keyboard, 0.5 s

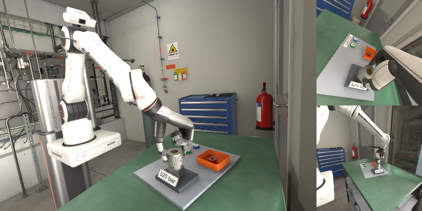R 35 256 526, -1 100 1, 89 0 46, 32, tips 21 28 177, 21 101 178, 9 62 96, -14 57 86, -29 57 78. Base. Camera 364, -1 14 99, 99 10 0

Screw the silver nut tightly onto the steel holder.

> s2 e38 x15 middle 0 2 -5 ring -1 1 -4 little -1 2 -4
